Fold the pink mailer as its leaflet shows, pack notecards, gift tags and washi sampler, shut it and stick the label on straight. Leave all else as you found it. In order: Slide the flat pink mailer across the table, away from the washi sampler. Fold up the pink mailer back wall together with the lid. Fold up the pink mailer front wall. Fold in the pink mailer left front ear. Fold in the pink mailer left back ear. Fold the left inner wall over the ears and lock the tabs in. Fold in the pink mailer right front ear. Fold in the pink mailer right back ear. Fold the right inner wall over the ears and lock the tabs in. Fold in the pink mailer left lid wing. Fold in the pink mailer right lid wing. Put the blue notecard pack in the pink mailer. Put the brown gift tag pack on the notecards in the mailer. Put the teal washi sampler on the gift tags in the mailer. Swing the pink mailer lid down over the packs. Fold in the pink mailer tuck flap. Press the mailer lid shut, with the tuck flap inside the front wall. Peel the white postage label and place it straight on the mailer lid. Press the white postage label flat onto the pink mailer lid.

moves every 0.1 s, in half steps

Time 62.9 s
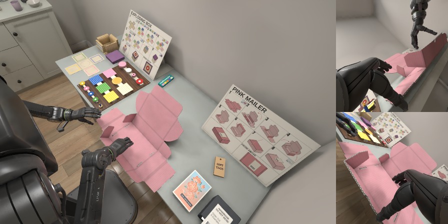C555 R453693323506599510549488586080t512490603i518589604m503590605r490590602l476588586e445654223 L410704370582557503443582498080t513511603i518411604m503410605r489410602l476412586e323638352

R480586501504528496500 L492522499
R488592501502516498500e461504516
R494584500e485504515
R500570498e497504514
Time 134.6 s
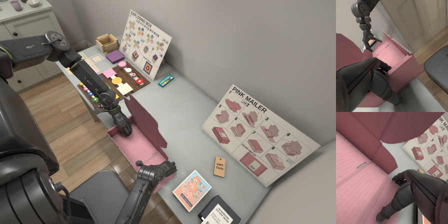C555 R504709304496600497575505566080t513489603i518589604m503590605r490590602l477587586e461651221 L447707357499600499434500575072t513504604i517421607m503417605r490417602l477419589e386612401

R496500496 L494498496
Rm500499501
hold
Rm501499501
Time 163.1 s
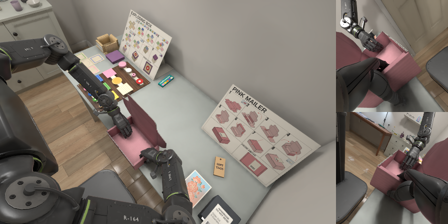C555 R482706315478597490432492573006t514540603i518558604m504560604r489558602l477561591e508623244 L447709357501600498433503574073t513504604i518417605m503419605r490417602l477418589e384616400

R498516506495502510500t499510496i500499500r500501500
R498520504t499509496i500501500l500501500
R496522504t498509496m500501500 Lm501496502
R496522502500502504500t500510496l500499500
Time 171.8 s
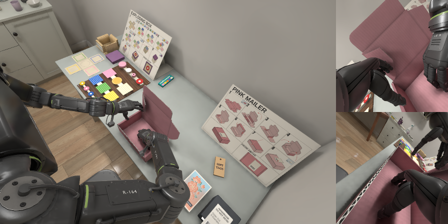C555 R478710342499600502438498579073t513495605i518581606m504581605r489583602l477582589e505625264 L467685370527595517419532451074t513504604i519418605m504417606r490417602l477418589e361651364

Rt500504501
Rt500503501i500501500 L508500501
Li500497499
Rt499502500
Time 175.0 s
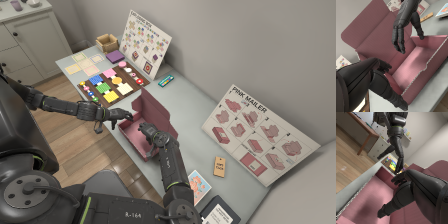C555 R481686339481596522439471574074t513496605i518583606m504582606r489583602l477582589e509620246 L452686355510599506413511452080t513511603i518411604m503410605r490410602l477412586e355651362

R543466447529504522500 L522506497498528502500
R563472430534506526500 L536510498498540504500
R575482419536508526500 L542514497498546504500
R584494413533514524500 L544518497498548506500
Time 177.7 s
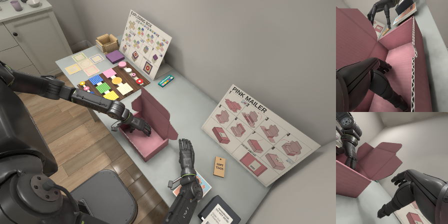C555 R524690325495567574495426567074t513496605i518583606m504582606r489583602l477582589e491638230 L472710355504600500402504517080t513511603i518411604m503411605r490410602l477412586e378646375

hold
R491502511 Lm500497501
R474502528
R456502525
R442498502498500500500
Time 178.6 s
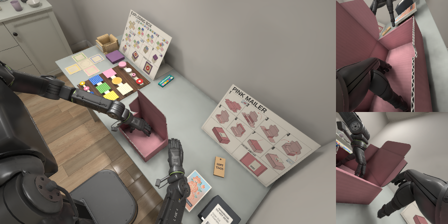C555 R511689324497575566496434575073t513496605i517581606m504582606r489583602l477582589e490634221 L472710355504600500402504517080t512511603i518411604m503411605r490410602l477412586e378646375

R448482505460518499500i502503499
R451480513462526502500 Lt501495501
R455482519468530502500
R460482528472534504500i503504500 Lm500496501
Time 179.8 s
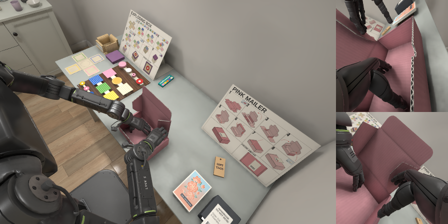C555 R495684336518594528551466579074t513496605i519582606m504582606r489583602l477582589e490640232 L471710355503600500402503517080t513509603i518411604m503409605r490410602l477412586e378646375

R513504549496528504500i500504499
R510502533 Lm501499500
R507502516498506502500m500501500
R506502506i500503499
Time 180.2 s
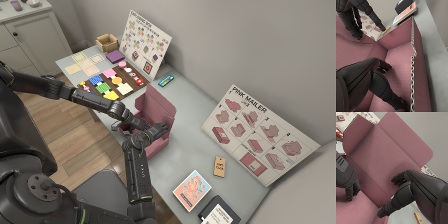C555 R496684342520595524561469573074t513496605i518583605m504582606r489583602l477582589e488644240 L472710355503600500401503517080t513509603i518411604m503409605r490410602l477412586e378646375

Lm501500501
hold
Lt500497501
Lm501501501
hold
Rm500501499
Lt500496501m501501501
Rm499501499
hold
hold
Rm500501500 Lm501502502
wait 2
Rm500501501
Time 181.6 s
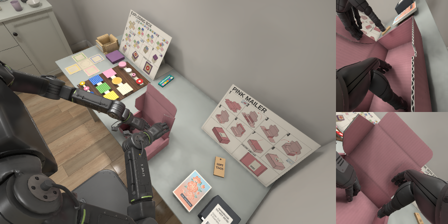C555 R496684342520595524561469573075t513496605i518583605m503583605r489583602l477582589e488644240 L472710355503600500401503517080t513510603i518411604m503409605r490410602l477412586e378646375

Ri500502500
Lt499496500
Lm501503501
Lt499496501m501503502
hold
Lt499496501
hold
Lm502503501
Ri500502499
Rm501500499 Lm502504501
hold
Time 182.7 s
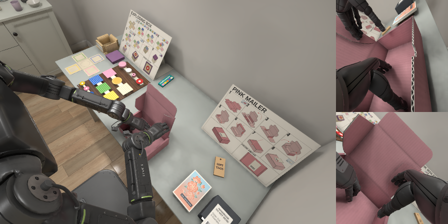C555 R496684342520595524561469573074t513496605i518583605m503582605r489583602l477582589e488644240 L472710355503600500401503517080t513510603i518411604m503409605r490410602l477412586e378646375

hold
Lm502505502
Ri499502499
hold
hold
Rm500502500
Ri500502500
Lm501506502
hold
hold
hold
hold
Ri501501500m500501500 Lt498496501
Lm502507502
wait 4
Ri500501500m499502500
hold
hold
hold
Rm499501501
hold
Lm502507503
hold
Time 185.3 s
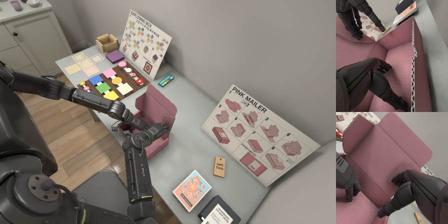C555 R496684342520595524561469573074t513496605i517583605m503583606r489583602l477582589e488644240 L472710355504600500401503517080t513510603i518411604m503410605r490410602l477412586e378646375

hold
Rm500501499
Ri501501500
Lm502507502
hold
hold
hold
Ri500502499 Lm502507501
Rm500501499
hold
hold
Rm501502500
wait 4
Lt497495500m502508502
Ri499502500
hold
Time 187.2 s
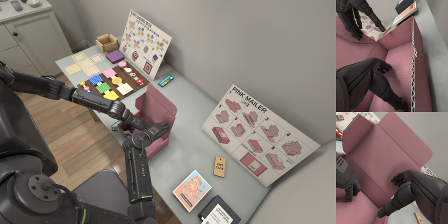C555 R496684342520595524561469573074t513496605i518583605m504583605r489583602l477582589e488644240 L472710355503600500401503516080t513511602i518411604m503410605r490410602l477412586e378646375

Rm500502501
hold
hold
Rm500501500 Lm502509503
hold
hold
hold
Rm500501499 Lm502509502
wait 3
Rm500501500
hold
Lm502510502
R502502498500498500500t500496499i500506499m500505500r500504500l500504498
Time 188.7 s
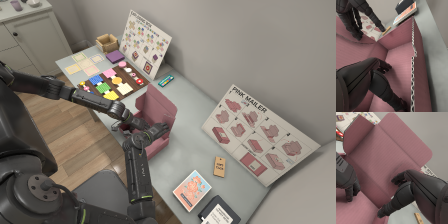C555 R496684342520595524561469573075t513496605i517583606m504583605r489583602l477582589e488644240 L472710355504600500401504516080t513510602i518411604m503410605r490410602l477412586e378646375

R498502476502486498500t500494498i501509498m500509500r500506500l500506497
R493504451504472496500i501510497m500509500
R498506440506460496500i501508497m500507499r500504500
R506506438506456496500i500505498m499505499
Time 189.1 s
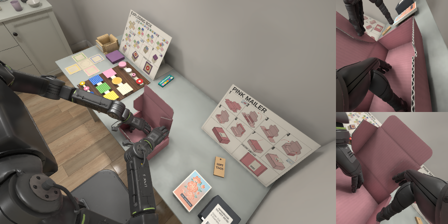C555 R496684335518594529548466581080t513490603i519591603m504593605r489590602l477588586e490640232 L472710355504600500401504516080t513510602i518411604m503410605r490410602l477412586e378646375

R517506447504454498500m499500500
R525506454504454498500i499502499m500497500
R535508458508454499500i499500500 Lm502510501
R539508456512456497500
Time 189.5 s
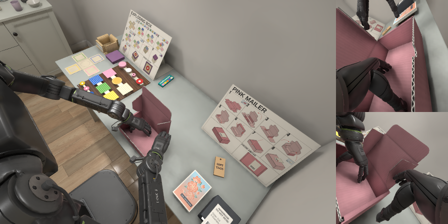C555 R500685328511593536525462589080t513490603i517593603m503590605r489590602l477588586e496629222 L472710355504600500401503516080t513510602i518411604m503410605r490410602l477412586e378646375

R543506451514456499500i500497501
R542502441512456499500i500496501 L494514498m502510502
R541496426510454501500i500497501 L492496497t498495501
R539492416506454500500 L492474497
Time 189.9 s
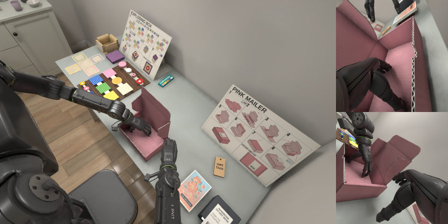C555 R507686318501590544501456590080t513490603i517590604m503590605r489590602l477588586e499620216 L472709355503600500401503517080t511508603i518411604m504413605r490410602l477412586e378646375

R540488412500456500500 L490442495498502500500t499497501
R537488418494456500500 L488412495t501503501m500501501e482476531
R535490426486458499500 L476394494498502494500t502504500m498493499e468472536
R532492434480458497500 L462392498499500490500m498491499e453470539
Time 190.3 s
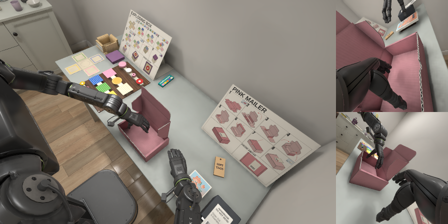C555 R513684305491591540479459588080t513490603i517590604m503590605r489590602l477588586e502609213 L470695354505600500402505517080t512509603i518411604m504415607r490410602l477412586e375643379

R532494440474462494500 L437406510497500490500
R532494444472462492500 L412428524497500492500
R530494446471464490500 L393450537498500494500m500499499
R529494448471466486500 L383468541498498494500
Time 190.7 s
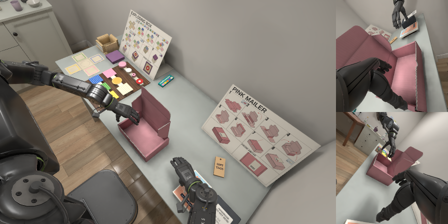C555 R519683295488596524458473586080t513490603i517589604m503590605r489590602l477588586e506604214 L456683358510600499402510517080t513510603i518411604m503411605r490410602l477412586e360636385

R529496448471466484500 L379480542498490496500
R531496448471468482500 L379488540498480496500
R536496446471468482500 L387492537498470496500
R538502444473470480500 L396496533500462496500
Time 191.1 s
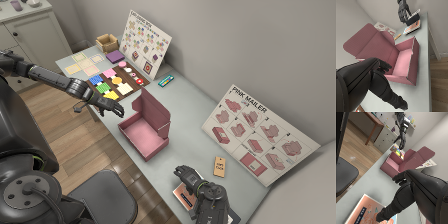C555 R525683285495600507440491580080t513490603i517589604m503590605r489590602l477588586e507601215 L437681365513599499401513505080t513510603i518411604m503410605r490410602l477412586e340625387

R535534448481478485500 L406498528500458498500
R531566458489488491500 L418498525500460498500
R520564473 L445498517500470498500
hold
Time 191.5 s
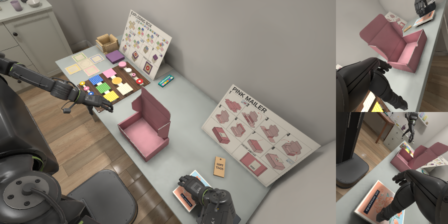C555 R530691278499600500434499575080t513490603i517589604m503590605r489590602l477588586e508603218 L425681368514599502402515484080t513510603i518411604m504410605r490410602l477412586e327617383

hold
hold
L496500500
hold
hold
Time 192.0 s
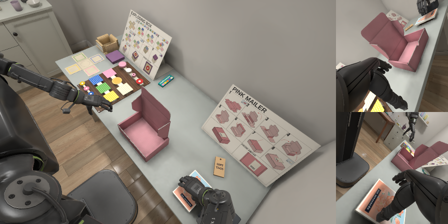C555 R530692278500600500434500575080t513490603i517589604m503590605r489590602l477588586e508604219 L424681369514599502403514483080t513510603i518411604m504410605r490410602l477412586e326617383

hold
L494500498
hold
L494500500
L496500500
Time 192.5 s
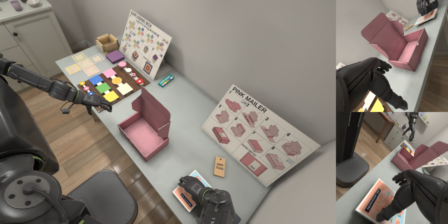C555 R530692278500600500434500575080t513490603i517589604m503590605r489590602l477588586e508604219 L424681369514599502403514483080t513510603i518411604m504410605r490410602l477412586e326616383

hold
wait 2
B502500500
R498498498 B510500500
B520500500
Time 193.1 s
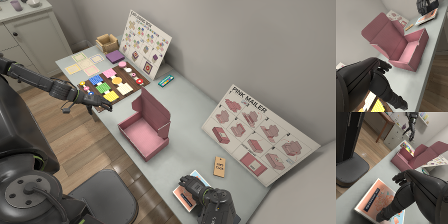C555 R531691279500600500434500575080t513490603i517589604m503590605r489590602l477588586e509604220 L425681370515599503403515483080t513510603i518411604m504410605r490410602l477412586e327616384

L504502504500500502500 B523501500
B516501500
hold
hold
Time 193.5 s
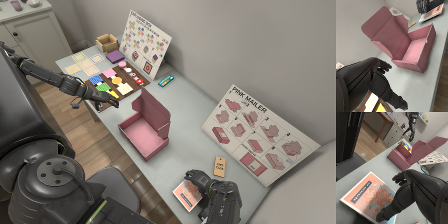C555 R537692285500600499434500575080t513490603i517589604m503590605r489590602l477588586e514604224 L430682375513599502402513483080t513510603i518411604m504410605r490410602l477412586e332617388

hold
R494498496
hold
hold
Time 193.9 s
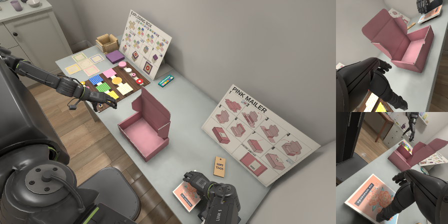C555 R535692283500600500434500575080t513490603i517589604m503590605r489590602l477588586e514604224 L429681374514599502402514483080t513510603i518411604m504410605r490410602l477412586e332617388

L500500502
hold
hold
hold
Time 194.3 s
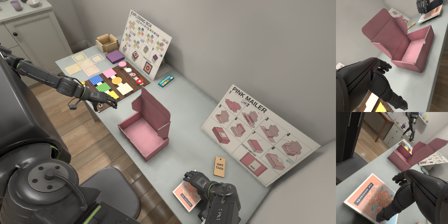C555 R535692283500600500434500575080t513490603i517589604m503590605r489590602l477588586e514604224 L429681374514599503402514483080t513510603i518411604m504410605r490410602l477412586e332616388

hold
hold
hold
hold
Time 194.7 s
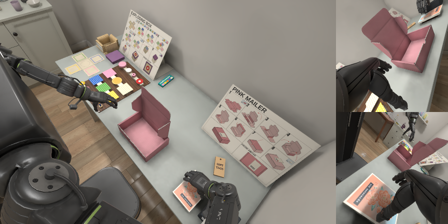C555 R536692283500600500434500575080t513490603i517589604m503590605r489590602l477588586e514604224 L429681374513599502402514483080t513510603i518411604m504410605r490410602l477412586e332616388

Rt500496498i500505498m500502499
Rt500489495i500512494m500508496r500505497l499502499
Rt498484490i500517489m500515491r500513492l499506496
Rt499484489i500515489m500516489r500515490l498513490
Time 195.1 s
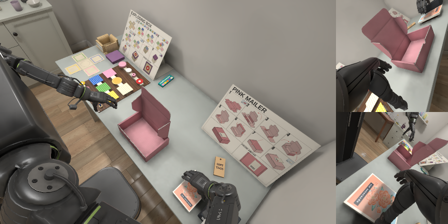C555 R536692283500600500434500575080t512477597i517602597m503600599r489598598l476591583e514604224 L429681374513599502402514483080t513510603i518411604m504410605r490410602l477412586e332616388

Rt499489491i500511491m500511492r500515489l499513488
Rt501495495m500508494l499510490
Rt501497497r500506495
hold
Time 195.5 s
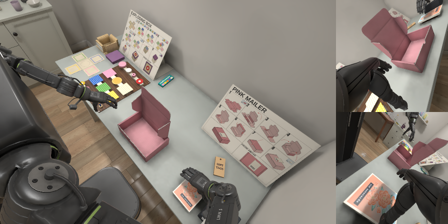C555 R536692283500600500434500575080t513469590i517610590m503610592r489610588l475602574e514604224 L429681374514599502402514483080t513510603i518411604m504410605r490410602l477412586e332616388

Rm500501499l499503496
Rl499503496
hold
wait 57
R498502500
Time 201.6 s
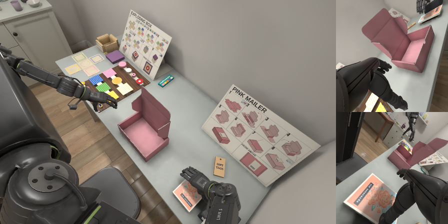C555 R536692283500600500434500575080t513469589i517610590m503611591r489611588l474605571e514604224 L429681374513599502402514483080t513510603i518411604m504410605r490410602l477412586e332616388

R498522500
R498546502500498500500
R498558502
R498558502
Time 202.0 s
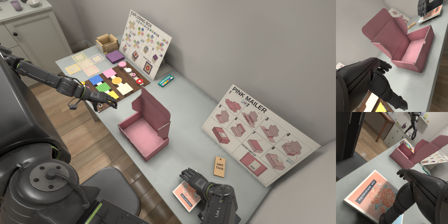C555 R536699284499600500433500575080t513469589i517610590m503611591r489611588l474605571e514608227 L429681374513599502402514483080t513510603i518411604m504410605r490410602l477412586e332616388

R498554500
R498550500
R498536498
hold
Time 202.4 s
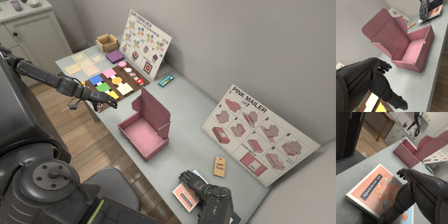C555 R536707284500600500433500575080t513469589i517610590m503611591r489611588l474605571e513613231 L429681374514599502402514483080t513510603i518411604m504410605r490410602l477412586e332616388

hold
hold
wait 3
Rt500505504i500493505m500494504r500495504l502495505
hold
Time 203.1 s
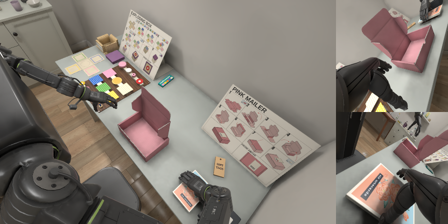C555 R536707284500600500433500575080t513470591i517608592m503608593r489609590l475602574e513614232 L429681374513599502402514483080t513510603i518411604m504410605r490410602l477412586e332616388

Ri500493505m500494504r500495504l502495505
Rt500499500i500494504m500495504r500495504l500495505
Rt500497497i500495503m500496503r500495504l500495504
Ri500495503m500496503r500495504l500495504
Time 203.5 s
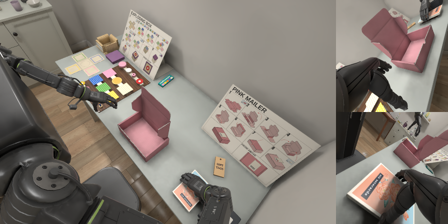C555 R536707284500600500433500575080t513471591i517600597m503602597r489603595l476594581e513614232 L429681374513599502402514483080t513510603i518411604m504410605r490410602l477412586e332616388

Ri500496503m500495504r500495504
Rr500495503l500495503
Ri500497502m500495503r500494503l500496503
Ri501500500m500494503r500494503l500496503
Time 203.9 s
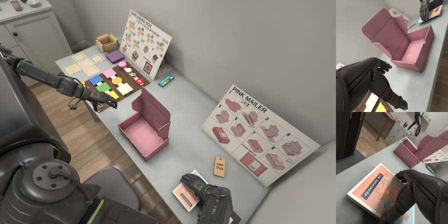C555 R536707284500600500433500575080t513469589i517597600m503597601r489596598l477589585e513614232 L429681374514599502402514483080t513510603i518411604m504410605r490410602l477412586e332616388

Rm500495503r500495503l500497502
Ri500501499m500495503r500496503l500496502
Rm500495503r500501500l500497502
Rm500494502l500499501
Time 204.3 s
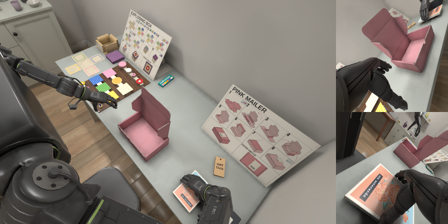C555 R536707284500600500433500575080t513469589i518598599m503592605r489594601l477587586e513614232 L429681374514599502402514483080t513510603i518411604m504410605r490410602l477412586e332616388

Rt500501501m500499500r500498500l500502499
Rt500505504i500497502m500498500r500497501
Rt500511507i500493503m500496500
Rt500514509i500490504m500494501r500498501
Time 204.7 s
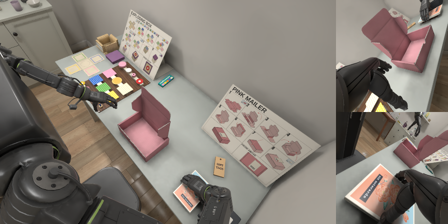C555 R536707284500600500433500575080t513473592i517594601m503592604r489593601l477588585e513614232 L429681374514599502402514483080t513510603i518411604m504410605r490410602l477412586e332616388

Rt500510506i500494502r500497501l500499501
Rt499505502i500498501m500494501
Rt498501499i500497501m500492501r501495501
Rt496500500i500494503m500490502r501494502
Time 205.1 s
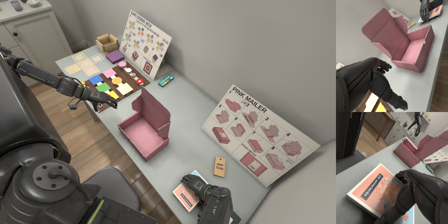C555 R536707284500600500433500575080t514478596i517594601m503593604r489593601l477588586e513614232 L429681374514599502402514483080t513510603i518411604m504410605r490410602l477412586e332616388

Ri500493503
hold
Rt496503501i500492503m501490502r501494502
hold
hold
Rt495503500i500491502m500489501r501493502
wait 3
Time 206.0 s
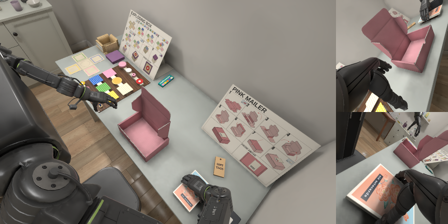C555 R536707284500600500434500575080t513478596i517592601m503592605r489592601l477588586e513614232 L429681374514599502402514483080t513510603i518411604m504410605r490410602l477412586e332616388

R498496500
R498476500
R498450502502500500500t499502501m501488502r501492502
R492420507510500507500
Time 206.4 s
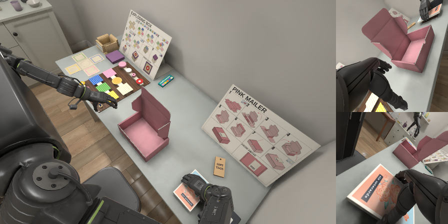C555 R536704284500600500434500575080t512478596i517592601m503592605r490592601l477587586e514612230 L429681374513599502402514483080t513510603i518411604m504410605r490410602l477412586e332616388

R483404515517502515500
R475414520525510520500
R470434524529520520500
R469458522527532518500
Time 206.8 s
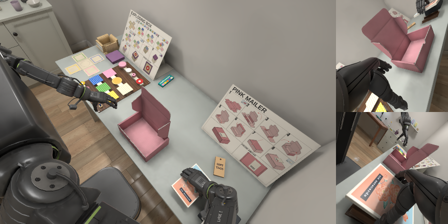C555 R532690287491599512438485577080t514478596i518592601m504591605r490592601l477587586e513606223 L429681374514599502402514483080t513510603i518411604m504410605r490410602l477412586e332616388

R467470520525538514500
R467478518521542509500i501492503r500492502
R467482516520544507500
R467486516518544505500
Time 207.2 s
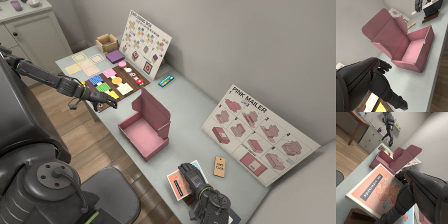C555 R527686291489596527458471586080t514477596i518592601m504591605r490591601l477587586e509603216 L429681374513599502402514483080t513510603i518411604m504410605r490410602l477412586e332616388

R467488516516546503500
R465490518514546501500
R463492520512548501500
R463496522508548501500
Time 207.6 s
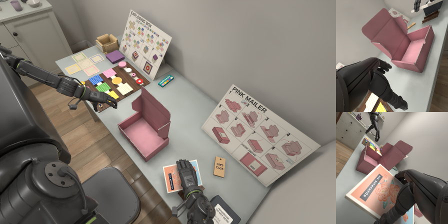C555 R522684295497593537482463591080t515477596i518592602m504591605r490591601l477587586e506601210 L429681374513599502402514483080t513510603i518411604m504410605r490410602l477412586e332616388

R461498522502546500500
R461502520498542500500
R458504523494538502500
R459504519492536503500
